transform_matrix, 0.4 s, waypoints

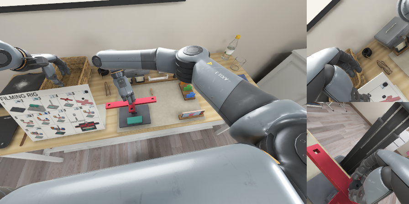R 478 52 183, -1 -1 -100, -97 -25 1, 19, tips 17 27 124, 25 62 124, 6 62 125, -14 43 56. L 510 300 359, 0 0 -100, -100 1 0, 49, tips 17 -14 123, 27 -80 125, 6 -80 125, -13 -40 67. Base. Head -10 58. Camera 118 -12 704, 52 -9 -85, -17 -98 0
right matrix: 0.250 -0.968 -0.012 0.478 -0.968 -0.250 -0.013 0.052 0.010 0.014 -1.000 0.183; gripper: 0.019; thumb: 0.017 0.027 0.124; index: 0.025 0.062 0.124; middle: 0.006 0.062 0.125; ring: -0.014 0.043 0.056
left matrix: -0.008 -1.000 0.000 0.510 -1.000 0.008 -0.001 0.300 0.001 0.000 -1.000 0.359; gripper: 0.049; thumb: 0.017 -0.014 0.123; index: 0.027 -0.080 0.125; middle: 0.006 -0.080 0.125; ring: -0.013 -0.040 0.067
base: 0.000 0.000 0.000
head: -0.174 1.017

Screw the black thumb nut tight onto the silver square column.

right matrix: 0.250 -0.968 -0.012 0.478 -0.968 -0.250 -0.013 0.052 0.009 0.015 -1.000 0.180; gripper: 0.003; thumb: 0.019 0.046 0.118; index: 0.025 0.055 0.122; middle: 0.006 0.051 0.120; ring: -0.013 0.042 0.057
left gripper: 0.050; index: 0.026 -0.080 0.125
head: -0.175 1.015
